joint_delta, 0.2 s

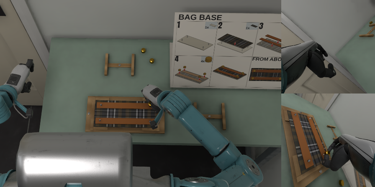R joints 28 37 -39 116 35 -69 13, 446 -140 34, 0 0 -100, 81 58 0, 5, tips 18 32 107, 18 59 109, 6 44 63. L joints 38 70 -56 125 4 -44 72, 504 274 119, 41 -7 -91, -89 16 -42, 19, tips 17 -23 106, 17 -70 108, 6 -43 74. Torso joints 308. Base. Camera -52 -124 1310, 39 2 -92, 3 -100 -1

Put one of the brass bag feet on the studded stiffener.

R496497497495494507499495t500504497i501492496m500500500 L500500500500500500500501t500500500i500500499m500500500 B500500500
